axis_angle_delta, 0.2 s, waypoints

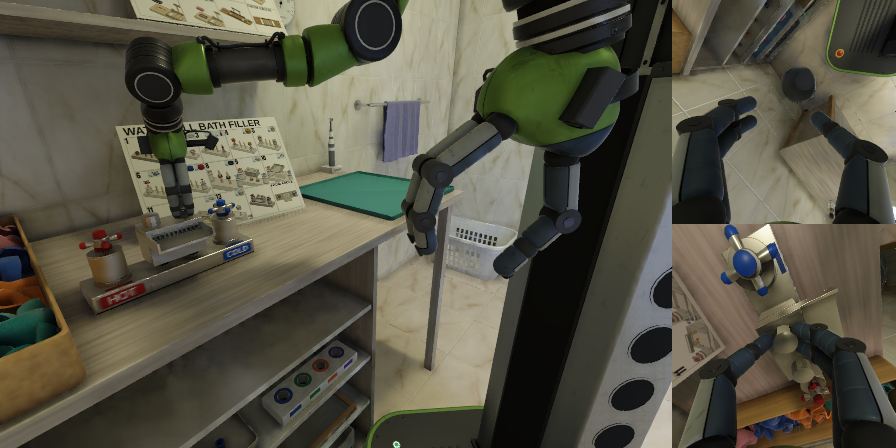R 592 -150 130, -2 4 -100, -42 91 5, 22, tips 0 -20 145, 12 17 147, -12 19 147. L 210 221 202, 38 0 -93, -93 0 -38, 60, tips 0 39 145, 12 -38 146, -12 -38 146. Base. Camera 325 449 314, -4 -93 -36, -100 5 -2

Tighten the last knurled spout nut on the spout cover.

right position: 0.0 0.0 -0.2; rotation: 0.00 0.00 -1.00 42.2; gripper: 0.3; thumb: 0.0 1.8 -0.8; index: 0.0 -1.5 -0.7; middle: 0.0 -1.7 -0.7
left position: 0.0 0.0 0.0; rotation: 1.00 -0.02 -0.01 0.1; gripper: 6.0; thumb: 0.0 0.0 0.0; index: 0.0 -0.1 0.0; middle: 0.0 -0.1 0.0
base: 0.0 0.0 0.0
